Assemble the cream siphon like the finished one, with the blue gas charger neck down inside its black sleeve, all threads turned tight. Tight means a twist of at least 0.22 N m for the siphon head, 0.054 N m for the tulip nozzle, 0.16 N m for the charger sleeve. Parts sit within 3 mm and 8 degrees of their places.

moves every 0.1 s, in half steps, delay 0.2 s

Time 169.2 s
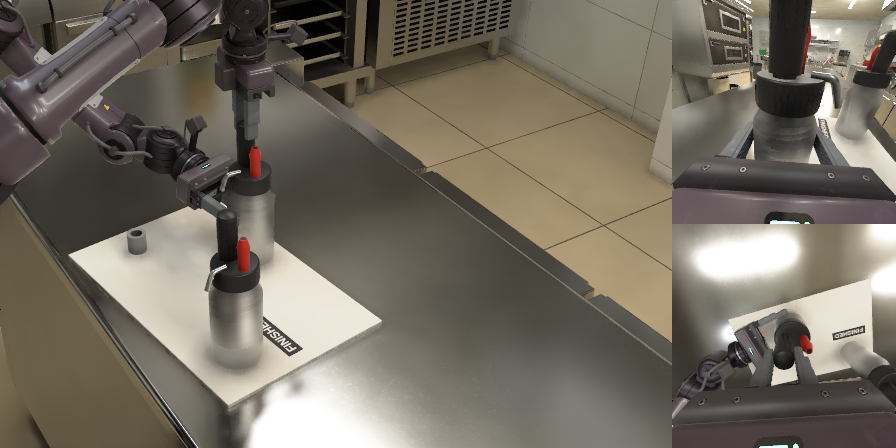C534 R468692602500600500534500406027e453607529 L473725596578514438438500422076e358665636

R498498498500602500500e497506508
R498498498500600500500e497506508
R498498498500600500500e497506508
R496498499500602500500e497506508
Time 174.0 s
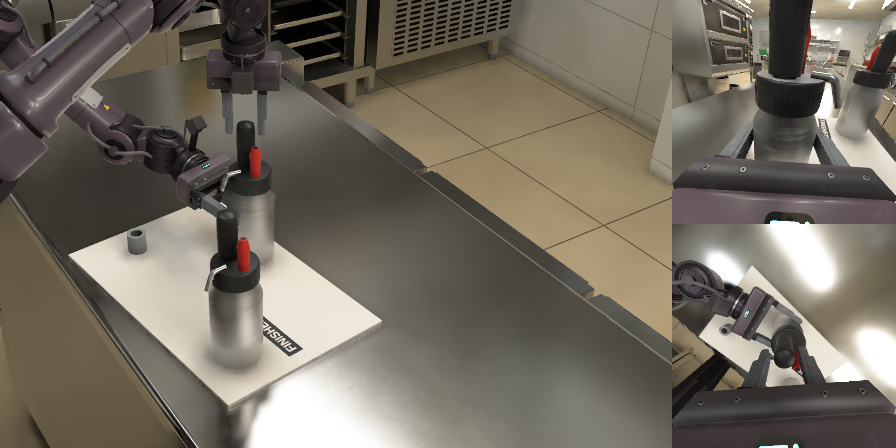C534 R468691602500600500598500518039e450603529 L473725596578514438438500422076e358665636

R498498498
R498498498500500500478
hold
hold
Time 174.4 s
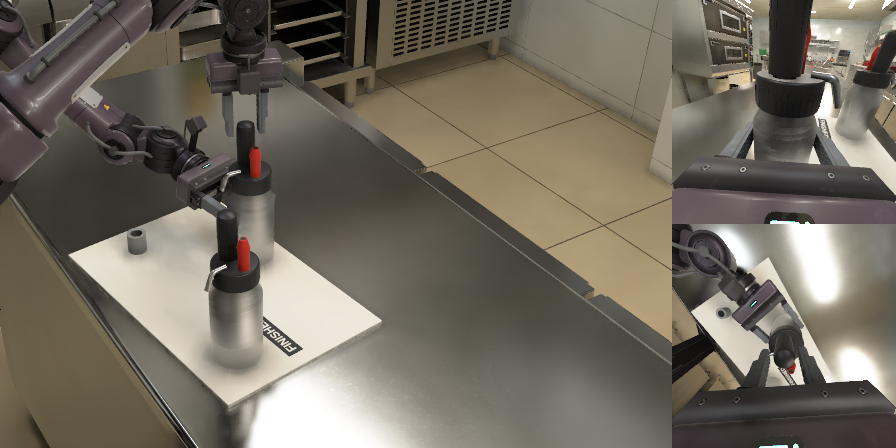C534 R468691602500600500596500528039e449603529 L473725596578514438438500422076e358665636

hold
hold
hold
R498500496500508500500
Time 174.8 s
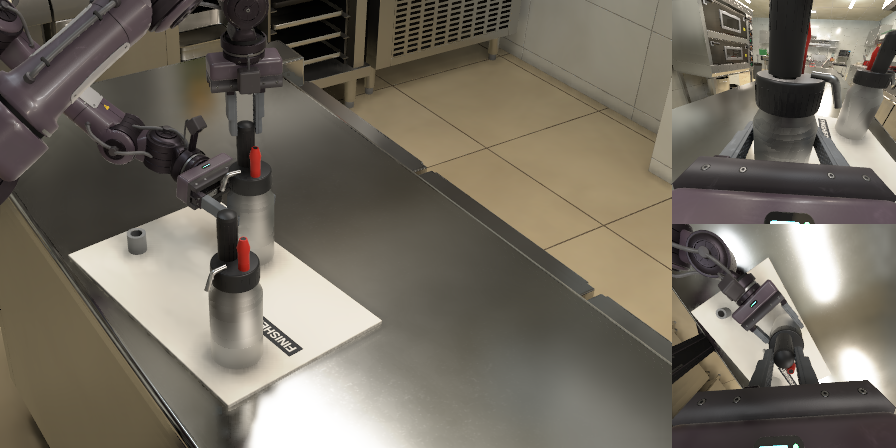C534 R468691602500600500596500528027e449603529 L473725596578514438438500422076e358665636

R498500496500546500500
R498500496502586500500
R499500496502604500500
R500500498500608502500e509524507
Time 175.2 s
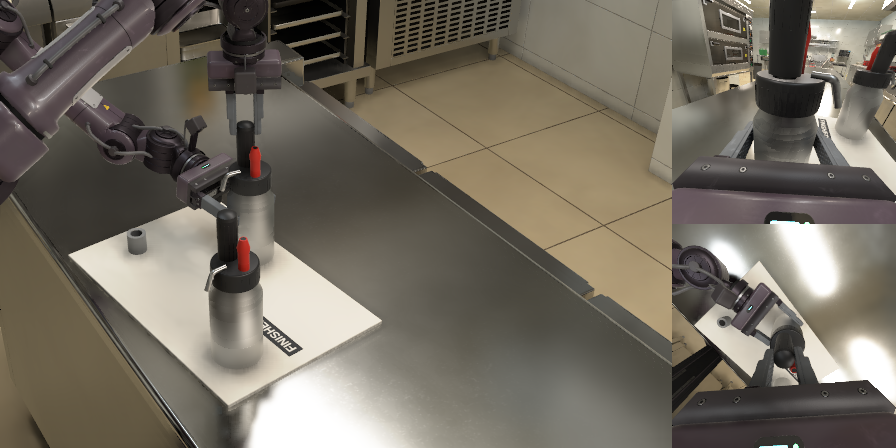C534 R468691602501600500600499494027e451605529 L473725596578514438438500422076e358665636

R498500498500610500500e501514510
R496500497500610500500e499508508
R498500496500608500500e499506506
R498500496500608500500e499506508
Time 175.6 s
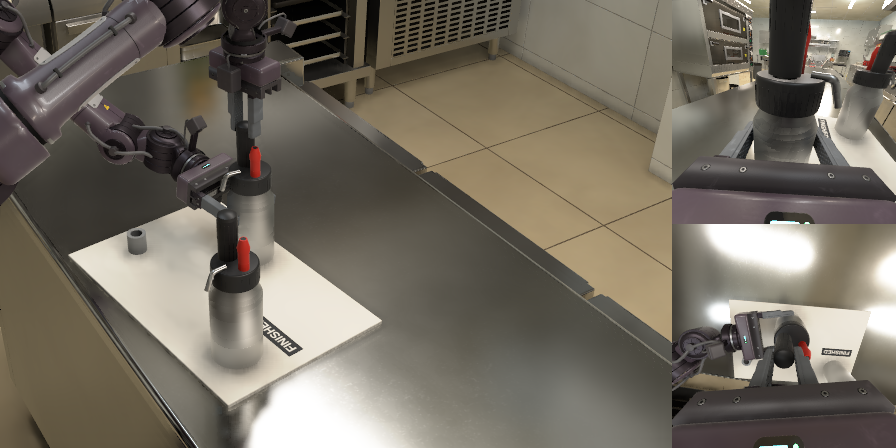C534 R468691602500600500563500423027e453607529 L473725596578514438438500422076e358665636

R498500498500608500500e497506508
R498500498500608500500e495502507
R498500498500608500500e495502507
R498500498500610500500e499508506
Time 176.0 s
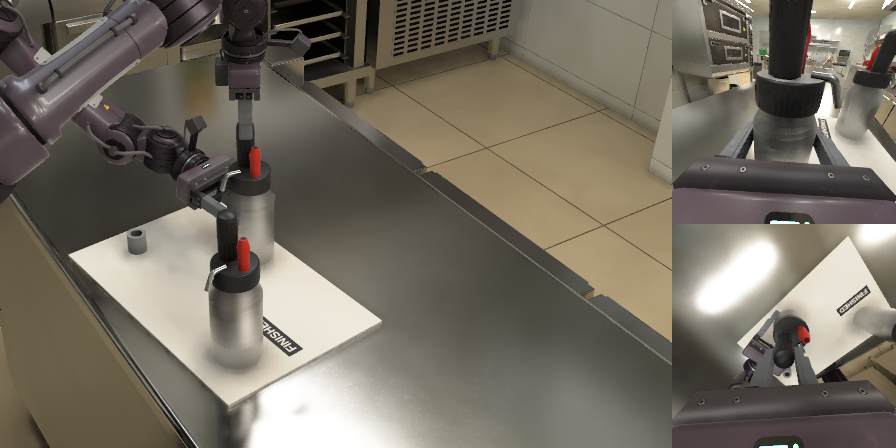C534 R468691602500600500487500401027e453607529 L473725596578514438438500422076e358665636

R498500498500610500500e499508506
R498500498500608500500e497504506
R498500498500608500500e497504506
R498500498500610500500e497504506
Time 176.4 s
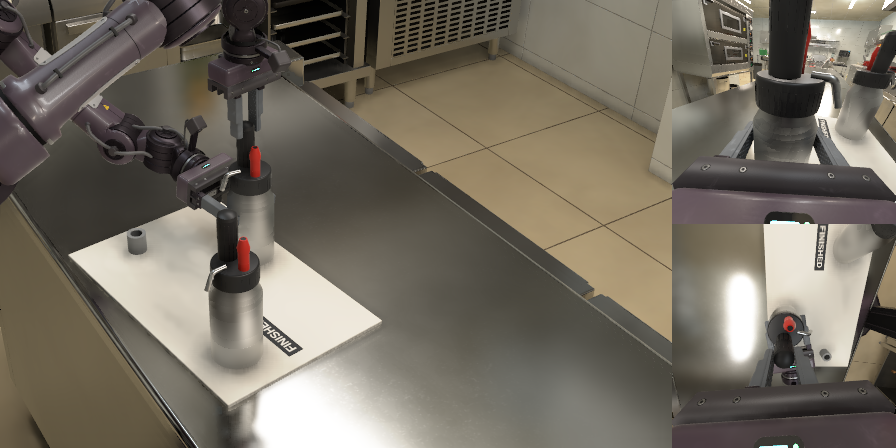C534 R468692602500600500418500443027e453607529 L473725597578514438438500422076e358665636

R498498498500610500500e499506506
R498498498500608500500e499506506
R500498498500608500500e499508506
R498498498500610500500e497506506
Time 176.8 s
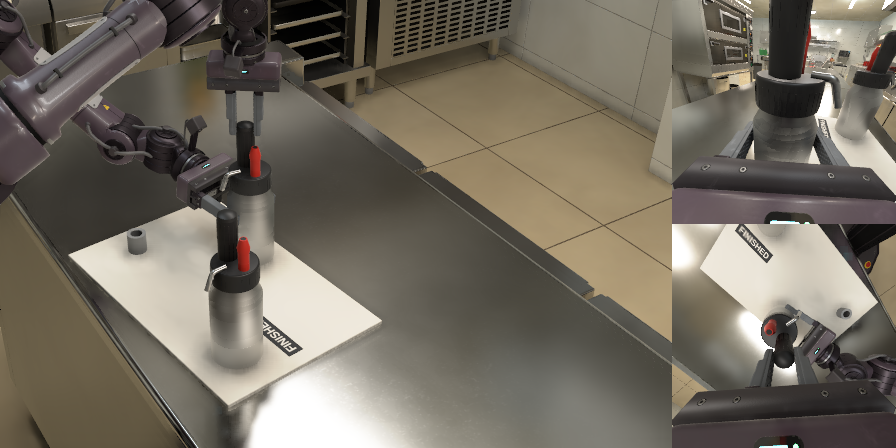C534 R468692602500600500402500521027e453608529 L473725597578514438438499422076e358665636

R498498498500610500500e499508506
R498498498500600500512
R500498498500562500500
R499498496500522500500
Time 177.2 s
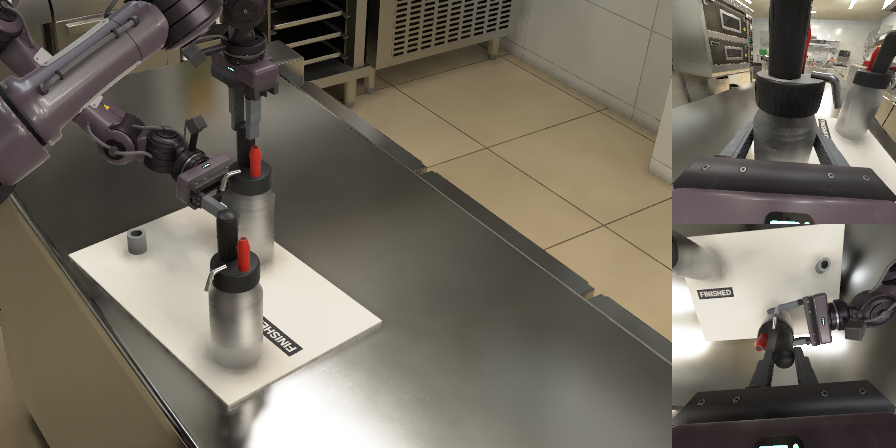C534 R468692602500600500447500585027e454609529 L473725597578514438438499422076e358665636

hold
hold
R498500496500500500500
R498500496500492500500
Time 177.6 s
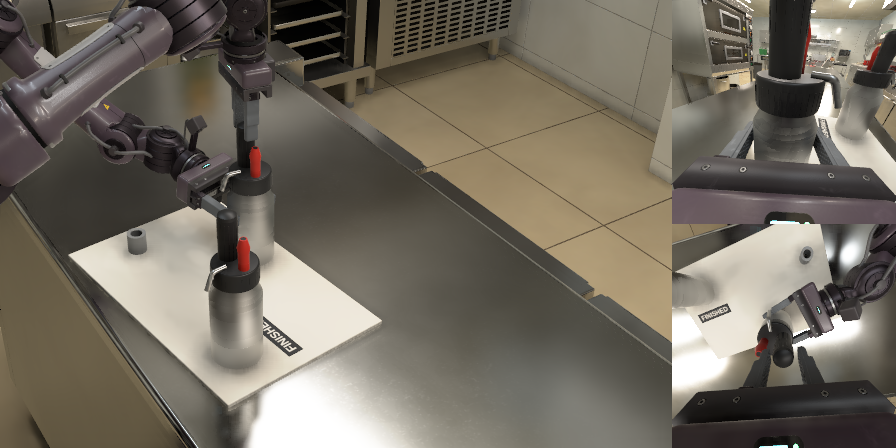C534 R468691602500600500456500590039e454610529 L473725596578514438438500422076e358665636

R499500496500454500500
R500498498500414500500e483482506
R498498496500396500500
R498496496500392500500
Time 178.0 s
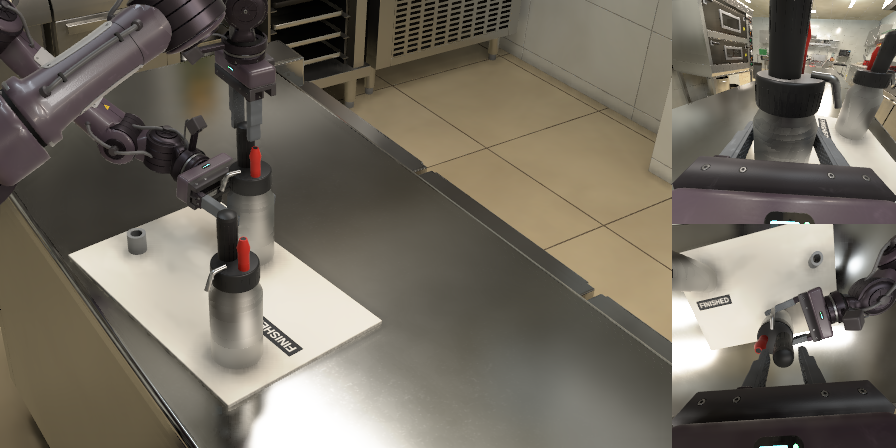C534 R468692602500600500422500563039e453608529 L473725596578514438438500422076e358665636

R498498496500390500500
R498500496500390500500
R500498498500392500500e493498507
R499498496500392500500e499506508
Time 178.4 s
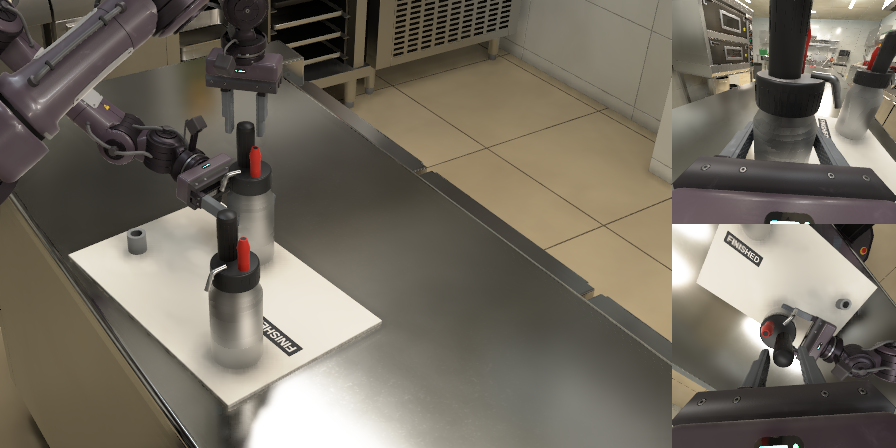C534 R468691602500600500400500495039e450603529 L473725596578514438438500422076e358665636

R499498496500392500500e499506506
R498498496500392500500
R498498498500392500500e497504506
R498498498500392500500e501510508
